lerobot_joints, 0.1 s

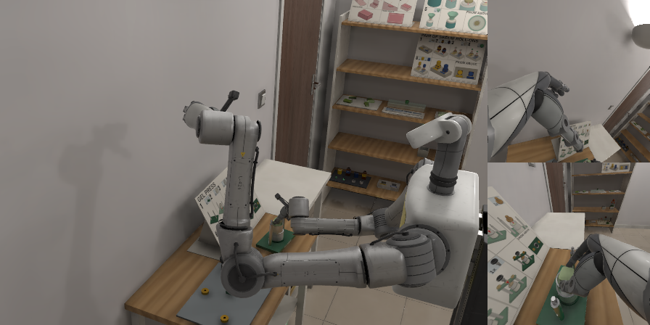R joints 14 33 -24 94 -14 -90 136, 634 -461 117, 58 -8 -81, -14 -99 0, 18, tips 15 26 134, 16 73 135, 7 47 73, -11 44 65. L joints 71 35 3 105 74 -87 73, 651 109 767, -4 -89 -45, -98 13 -16, 104, tips 9 10 133, 25 -112 135, 7 -113 135, -11 -113 131. Torso joints 856. Base. Camera 101 1242 1252, 34 -83 -44, -92 -39 3
{"right_j1.pos": 14.0, "right_j2.pos": 32.6, "right_j3.pos": -24.2, "right_j4.pos": 94.4, "right_j5.pos": -14.2, "right_j6.pos": -89.6, "right_j7.pos": 136.4, "right_grip.pos": 17, "right_thumb_x.pos": 14.6, "right_thumb_y.pos": 26.3, "right_thumb_z.pos": 134.3, "right_index_x.pos": 16.2, "right_index_y.pos": 72.7, "right_index_z.pos": 135.4, "right_middle_x.pos": 7.3, "right_middle_y.pos": 47.4, "right_middle_z.pos": 72.6, "right_ring_x.pos": -10.7, "right_ring_y.pos": 44.4, "right_ring_z.pos": 64.9, "left_j1.pos": 71.0, "left_j2.pos": 35.2, "left_j3.pos": 2.8, "left_j4.pos": 105.0, "left_j5.pos": 74.4, "left_j6.pos": -87.3, "left_j7.pos": 73.3, "left_grip.pos": 100, "left_thumb_x.pos": 8.8, "left_thumb_y.pos": 9.9, "left_thumb_z.pos": 133.1, "left_index_x.pos": 24.9, "left_index_y.pos": -112.5, "left_index_z.pos": 134.8, "left_middle_x.pos": 6.5, "left_middle_y.pos": -112.6, "left_middle_z.pos": 135.3, "left_ring_x.pos": -11.4, "left_ring_y.pos": -113.3, "left_ring_z.pos": 131.3, "t1.pos": 856.2, "forward.pos": 0.0, "left.pos": 0.0, "turn_left.pos": 0.0}

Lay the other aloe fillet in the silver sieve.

{"right_j1.pos": 14.1, "right_j2.pos": 32.4, "right_j3.pos": -24.4, "right_j4.pos": 93.9, "right_j5.pos": -14.6, "right_j6.pos": -89.8, "right_j7.pos": 136.6, "right_grip.pos": 3, "right_thumb_x.pos": 14.6, "right_thumb_y.pos": 31.4, "right_thumb_z.pos": 133.3, "right_index_x.pos": 17.4, "right_index_y.pos": 66.7, "right_index_z.pos": 134.3, "right_middle_x.pos": 6.8, "right_middle_y.pos": 47.5, "right_middle_z.pos": 72.5, "right_ring_x.pos": -10.7, "right_ring_y.pos": 44.9, "right_ring_z.pos": 64.6, "left_j1.pos": 71.0, "left_j2.pos": 35.2, "left_j3.pos": 2.8, "left_j4.pos": 105.0, "left_j5.pos": 74.4, "left_j6.pos": -87.3, "left_j7.pos": 73.3, "left_grip.pos": 100, "left_thumb_x.pos": 8.8, "left_thumb_y.pos": 9.9, "left_thumb_z.pos": 133.1, "left_index_x.pos": 24.9, "left_index_y.pos": -112.5, "left_index_z.pos": 134.8, "left_middle_x.pos": 6.5, "left_middle_y.pos": -112.5, "left_middle_z.pos": 135.3, "left_ring_x.pos": -11.4, "left_ring_y.pos": -113.3, "left_ring_z.pos": 131.3, "t1.pos": 856.2, "forward.pos": 0.0, "left.pos": 0.0, "turn_left.pos": 0.0}
